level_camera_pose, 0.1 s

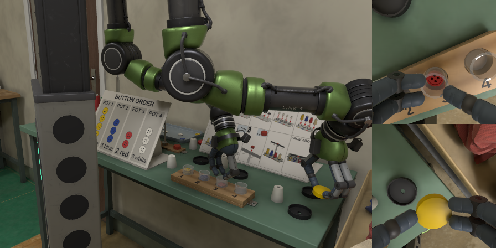R 331 337 638, 2 100 -4, 30 -4 -95, 33, tips 0 -26 129, 12 24 131, -12 24 131. L 119 386 808, -1 100 5, 39 5 -92, 19, tips 0 18 128, 12 -18 131, -12 -17 131. Base. Camera 429, 1 27 96, 100 -3 0
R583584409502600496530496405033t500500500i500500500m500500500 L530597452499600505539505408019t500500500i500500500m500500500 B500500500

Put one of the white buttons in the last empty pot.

R583584409502600496530496405018t500505498i500496498m500496499 L529594455499600505539505408023t500502501i500498500m500498500
